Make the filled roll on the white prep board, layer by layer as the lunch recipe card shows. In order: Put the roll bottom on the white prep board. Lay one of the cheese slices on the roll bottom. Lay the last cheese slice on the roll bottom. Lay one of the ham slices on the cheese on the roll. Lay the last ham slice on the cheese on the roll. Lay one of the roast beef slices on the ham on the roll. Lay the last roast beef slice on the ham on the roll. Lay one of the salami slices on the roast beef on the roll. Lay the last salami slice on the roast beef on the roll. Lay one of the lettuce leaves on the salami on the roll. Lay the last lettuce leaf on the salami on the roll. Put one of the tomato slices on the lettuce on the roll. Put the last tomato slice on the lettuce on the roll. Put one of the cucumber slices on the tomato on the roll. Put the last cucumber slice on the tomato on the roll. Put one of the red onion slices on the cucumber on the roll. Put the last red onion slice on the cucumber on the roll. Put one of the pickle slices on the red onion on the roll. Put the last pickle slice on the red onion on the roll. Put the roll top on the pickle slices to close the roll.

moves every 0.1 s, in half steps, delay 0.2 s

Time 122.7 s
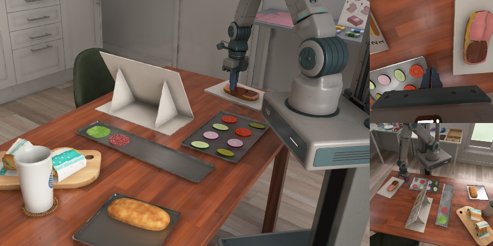C527 R557656636500600500566500575003e573520596

R509504614500502500500
R507504614
R506506611502502501500
R505514605
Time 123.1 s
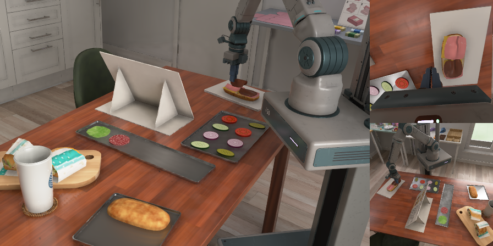C527 R559656660500600499567500575003e576528607

R502524594
R501534560
R500538525502500501540
R499524504
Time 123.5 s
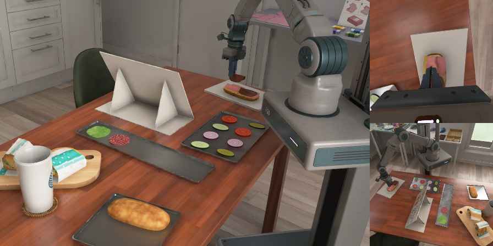C527 R560659680500600500567500574003e577541617

R500508500
R501500498500500500500
hold
hold
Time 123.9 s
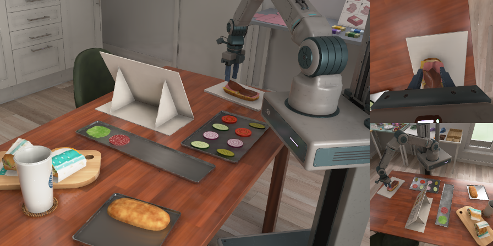C527 R560664683500600500567500574043e577547620

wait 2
R503496495500500500495
R509494488
R516506479500500500495
R519522474
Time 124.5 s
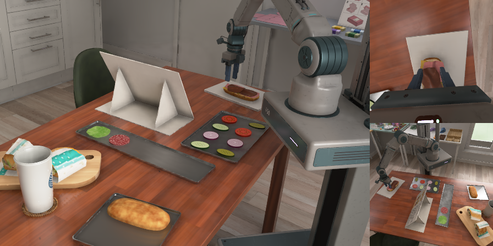C527 R560664683500600500567500574043e577546620

R513528481500500500495
R506524491
R501514496500500500495
R500506500
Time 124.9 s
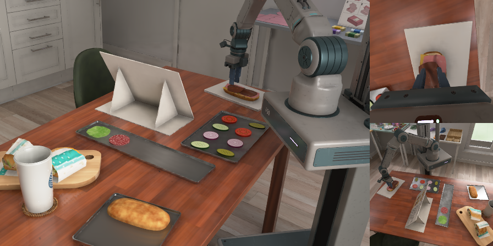C527 R564667678500600500567500574028e578545620

R500500500500500500495
hold
hold
R500506500
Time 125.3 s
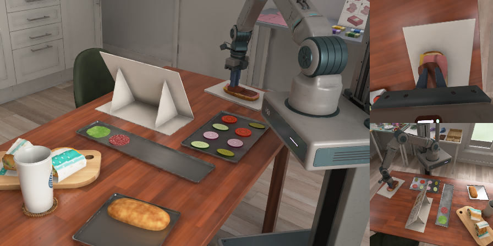C527 R564669678500600500567500574018e578546620

R500512500
R500512500
R500506500500500500497
hold
